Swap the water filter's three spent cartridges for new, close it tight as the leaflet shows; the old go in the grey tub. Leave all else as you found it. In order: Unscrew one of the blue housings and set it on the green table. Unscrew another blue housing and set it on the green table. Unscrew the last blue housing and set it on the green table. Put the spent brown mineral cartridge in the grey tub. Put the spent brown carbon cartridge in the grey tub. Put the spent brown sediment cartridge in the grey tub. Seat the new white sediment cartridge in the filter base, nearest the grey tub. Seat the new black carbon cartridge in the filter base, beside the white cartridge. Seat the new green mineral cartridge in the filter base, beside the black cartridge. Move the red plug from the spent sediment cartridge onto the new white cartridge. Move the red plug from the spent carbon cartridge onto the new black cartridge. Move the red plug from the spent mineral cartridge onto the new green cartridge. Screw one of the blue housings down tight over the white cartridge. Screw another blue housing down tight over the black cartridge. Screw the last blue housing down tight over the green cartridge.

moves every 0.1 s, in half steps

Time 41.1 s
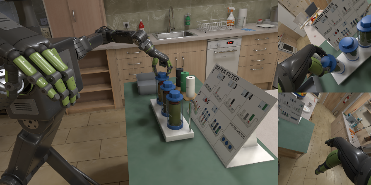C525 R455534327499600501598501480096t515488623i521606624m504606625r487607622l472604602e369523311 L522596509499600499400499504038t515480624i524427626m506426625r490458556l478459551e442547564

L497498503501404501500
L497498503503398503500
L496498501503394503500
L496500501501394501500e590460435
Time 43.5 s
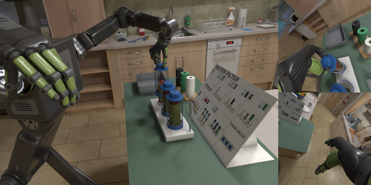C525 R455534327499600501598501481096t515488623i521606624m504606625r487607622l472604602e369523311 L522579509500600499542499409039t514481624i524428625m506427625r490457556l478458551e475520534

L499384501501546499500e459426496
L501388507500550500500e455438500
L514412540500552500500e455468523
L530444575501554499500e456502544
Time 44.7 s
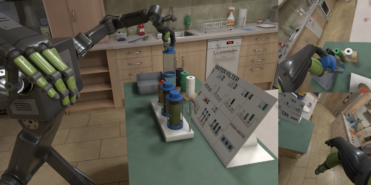C525 R455534328499600501598501481096t515488623i521606624m504606625r487607622l472604602e369524311 L537573545499600500432499427039t514481624i524428625m506427625r490457556l478458551e451534559

L499614499500548497500
L497612497500544497500
L497596497499538499500
L499576499499530499500
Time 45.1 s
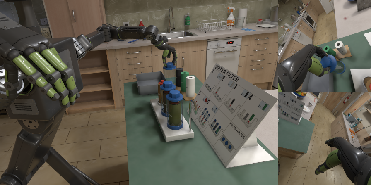C525 R455534328499600501598501481096t515488623i521606624m504606625r487607622l472604602e369523311 L537594545499600500413499451039t514481624i524428625m506427625r490457556l478458551e444544563

L499550499499518499500
L497532497500508500500
L497520497
L499514499
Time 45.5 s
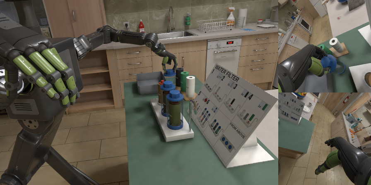C525 R455534328499600501598501481096t515488623i521606624m504606625r487607622l472604602e369523311 L537605545499600500408499462039t514481624i524428625m506427625r490457556l478458551e443546563

L500508500499500499500
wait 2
Lt502478495i499512497m500511497
L499498499t501492499i500504499m500504499
Lt500501500i500499500m500499500
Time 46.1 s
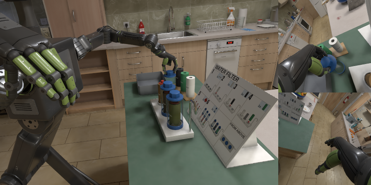C525 R455534328499600501598501480096t515488623i521606624m504606625r487607622l472604602e369523311 L537606544500600500408500462040t514482625i524428625m506427625r490457556l478458551e443546563

Lt500503500i500497500m500497500
L499498499500498500500t500505500i499495500m500495500
L499496499t500510500i499489500m500489500r500502504l500502504
L500486500t501507500i500491500m500491500l500501503
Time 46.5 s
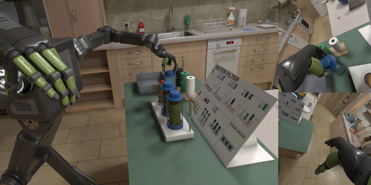C525 R455534328499600501598501480096t515488623i521606624m504606625r487607622l472604602e369523311 L537606544500600500408500461051t514487625i523422625m506421625r490457556l478459551e444546563

L500470500t501503500i500495500m500496500r500502507l501502506
L499444499500504500500
L496422493500512500500r500500502l500500503
L493426476500538500500r500500502l500500502
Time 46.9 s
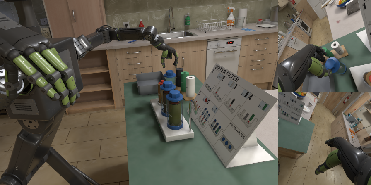C525 R455534328499600501598501481096t515488623i521606624m504606625r487607622l472604602e369523311 L537593543500600499405500468059t515490625i523417625m506417625r490459563l478460557e442546564

L490444459503566500500r500501503
L490468448501582499500m501500500l501501502
L488486443500588500500r500500502
L488494443500588500500r500500501
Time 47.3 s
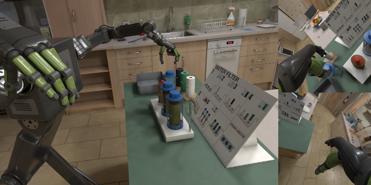C525 R455534328499600501598501480096t515488623i521606624m504606625r487607622l472604602e369523311 L535587532499600500404499529059t515490625i523417625m507417625r490460566l479461559e441546564

L491494443501590499500
L491494443500590497500
L490496442500590500500
L488496443500590500500e559472471
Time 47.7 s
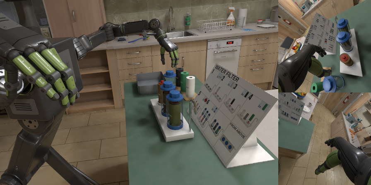C525 R455534328499600501598501480096t515488623i521606624m504606625r487607622l472604602e369523311 L533586521500600501437499578059t515490625i523417625m507417625r490460566l479461559e448543561

L490496442500590500500e563470464
L488494443500590500500
L487496442500590500500
L488496443501590499500
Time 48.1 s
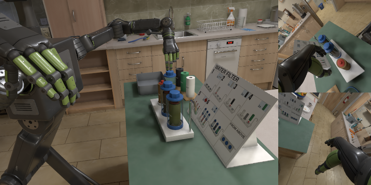C525 R455534328499600501598501481096t515488623i521606624m504606625r487607622l472604602e369523311 L530585507500600500510500600059t515490625i523417625m507417625r490460566l479461559e463538552

L488496443501590499500e572484436
L488494443500588500500e569484430
L488494443500588500500e565488426
L487496442501590499500e559492423
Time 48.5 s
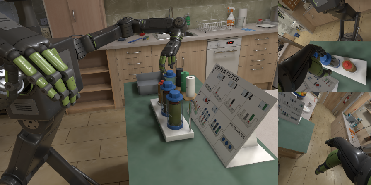C525 R455534327499600501598501480096t515488623i521606624m504606625r487607622l472604602e369523311 L528585494500600500570500571059t515490625i523417625m507417625r490460566l479461559e478535538

L487496445501590499500e552492422
L487494445503586500500e546494422
L488494449501580499500e536492429
L491496463500562500500e522490446
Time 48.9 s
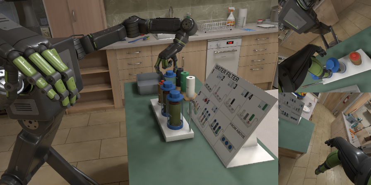C525 R455534327499600501598501480096t515488623i521606624m504606625r487607622l472604602e369524311 L526584482500600500599500516059t515490625i523417625m507417625r490460566l479461559e488533522

L493496479500538500500e511486466
L496496493500518500500
L497498500
hold
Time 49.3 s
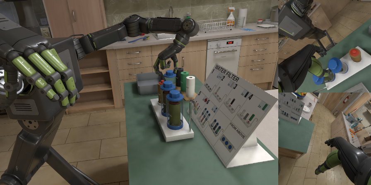C525 R455534327499600501598501480096t515488623i521606624m504606625r487607622l472604602e369524311 L526583480500600500600500503059t515490625i523417625m507417625r490460566l479461559e489531517

hold
L500508503
L499518504
L499530507
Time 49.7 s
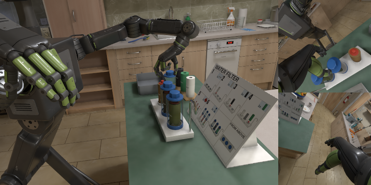C525 R455534327499600501598501480096t515488623i521606624m504606625r487607622l472604602e369524311 L526586480500600500600500504059t515490625i523417625m507417625r490460566l479461559e490533517

L499540507
L499544504
L500540503
L499530501e503508497
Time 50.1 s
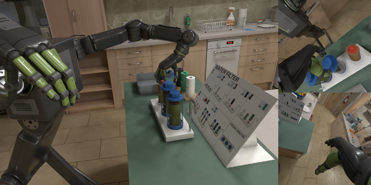C525 R455534327499600501598501481096t515488623i521606624m504606625r487607622l472604602e369524311 L526595481500600500600500504059t515490625i523417625m507417625r490460566l479461559e490537518

L499520501
hold
L497502503
hold
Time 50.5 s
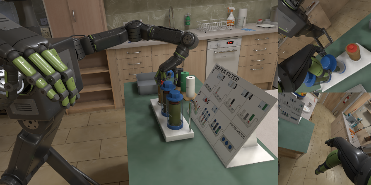C525 R455534327499600501598501480096t515488623i521606624m504606625r487607622l472604602e369524311 L526598481500600500600500504059t515490625i523417625m507417625r490460566l479461559e490538518

hold
L499498501t500496500i500505500m500505500
L497496500500498500500
Lt500496500i500505500m500505500
L499498501t500496500i500505500m500505500
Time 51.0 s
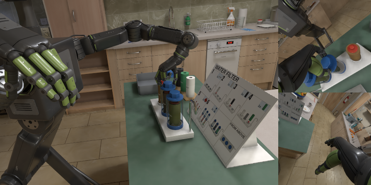C525 R455534327499600501598501481096t515488623i521606624m504606625r487607622l472604602e369524311 L526598481500600500600500505051t515487625i523421626m507421625r490460566l479461559e490538518

Lt500496500i500505500m500505500
L499498501500498500500t500496500i500505500m500505500
Lt500496500i500505500m500505500
L497498503500494500500t500501500i500505500m500501500
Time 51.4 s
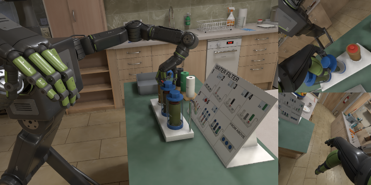C525 R455534327499600501598501481096t515488623i521606624m504606625r487607622l472604602e369524311 L526598481500600500600500506043t515484625i523426626m507426626r490460566l479461559e490538518

L497498503500476500500t500494499i500503499m500503499
L499498501500452500500t501484497i499506498m499507497r500500497l500499498
L499498501499428499500t503475494i499509497m499511496l501500497e480502545
L499498501497408500500t505475494i499511498m499512496r500500497l501500497
